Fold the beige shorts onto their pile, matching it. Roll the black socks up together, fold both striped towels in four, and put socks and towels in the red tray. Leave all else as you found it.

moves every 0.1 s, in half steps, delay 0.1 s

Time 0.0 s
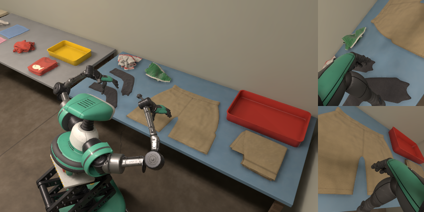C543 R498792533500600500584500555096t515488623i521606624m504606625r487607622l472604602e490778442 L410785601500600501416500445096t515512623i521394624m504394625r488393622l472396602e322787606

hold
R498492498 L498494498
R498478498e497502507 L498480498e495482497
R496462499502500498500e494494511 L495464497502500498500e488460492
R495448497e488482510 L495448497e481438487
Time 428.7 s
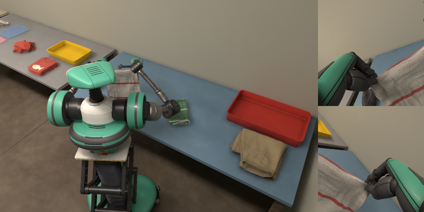C543 R457750612490591541498458591000t516538624i522552626m505552625r487547622l472549609e516772532 L409750614513590541490542410000t516460625i522449626m503446626r488453622l472451609e340774550

R499510484502500500500 L499510484502500500500
R498522470504500499500 L498522470504500499500
R500528465 L498530466
R499528472504498499500 L499528472504500499500
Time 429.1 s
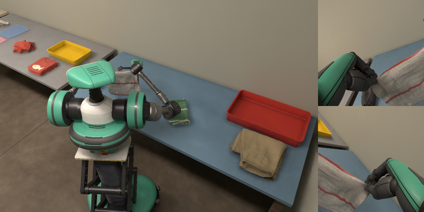C543 R457752609491590542498457590000t516538624i522552626m505552625r487547622l472549609e517774529 L409752612514590542490543410000t516460625i522449626m503446626r488453622l472451609e339776548

R499530482 L499530482
R500532490502500500500 L500532490502500500500
R500532498 L500532498
R499534506 L501534506
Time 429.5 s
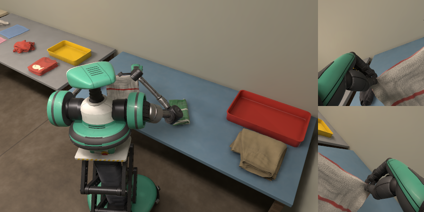C543 R457758605491589544498455589000t516538624i522552626m505552625r487547622l472549609e519777523 L409758608514589544490545411000t516460625i522449626m503446626r488453622l472451609e336780543

R500534520 L500534520
R502536532 L502534532
R502536544 L502536544498500500500
R503538548498500500500 L503538548
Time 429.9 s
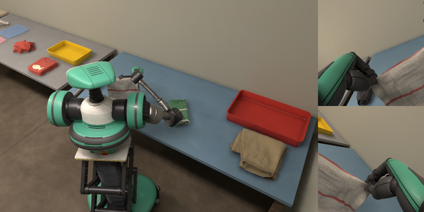C543 R457765609491589544498455589000t516538624i522552626m505552625r487547622l472549609e519779520 L409765611514589544490545411000t516460625i522449626m503446626r488453622l472451609e335782540

R501540551 L501540551498500500500
R503540548498500500500 L501542549498500500500
R503544550496500501500 L501544551496500501500
R504546552494500501500e487500517 L504546552496500501500
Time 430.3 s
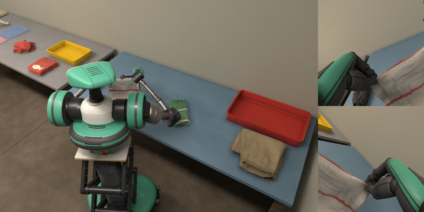C543 R457773619491590543498457590000t516538624i522552626m505552625r487547622l472549609e516780522 L409773621513590542490543410000t516460625i522449626m503446626r488453622l472451609e336782540

R502550555494500499500e485498519 L504550554494500499500
R502552555496500499500 L502552555494500499500
R502552555496500499500 L502552555494500501500
R502552555494500501500 L502550555496500501500e517494517
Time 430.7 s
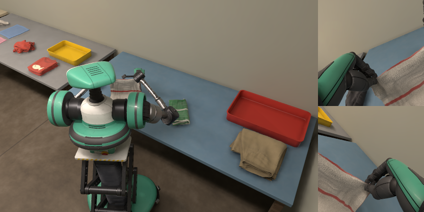C543 R458783630491592539498461592000t516538624i522552626m505552625r487547622l472549609e513780526 L410783632513592538489539409000t516460625i522449626m503446626r488453622l472451609e339782542

R502548555494500501500 L502548555496500501500
R502546553494500501500 L502546553494500499500
R501542551496500499500 L501542551494500501500
R503542548496500499500 L503542548494500501500
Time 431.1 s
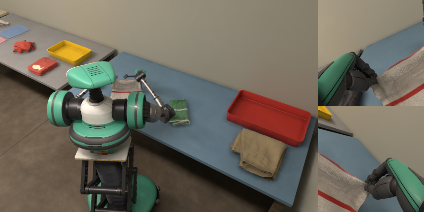C543 R459793641490593535498465594000t516538624i522552626m505552625r487547622l472549609e507780531 L410793643513593534489535407000t516460625i522449626m503446626r488453622l472451609e343781545

R503540546494500499500 L503540548496498501500
R503540546 L503540546496498501500
R503538546494500501500 L501538547496500501500
R502538544494500499500 L500536545494500501500
